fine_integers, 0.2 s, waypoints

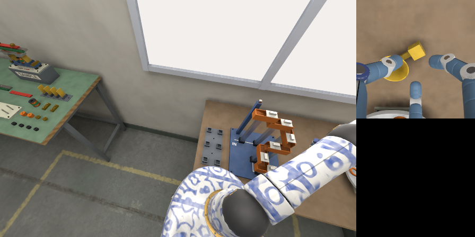R 446 -481 91, -1 0 -100, 87 -49 -1, 42, tips 0 -29 147, 25 15 147, -25 15 147. Base. Camera 10 168 815, 55 13 -82, 24 -97 0
44574,-48081,9057,-27069,-15902,122,4166,0,-2860,14700,2478,1472,14663,-2517,1456,14672,0,0,0

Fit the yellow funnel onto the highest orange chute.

44621,-48275,7257,-27073,-16067,160,4103,0,-2798,14697,2423,1386,14712,-2494,1395,14666,-3,47,0
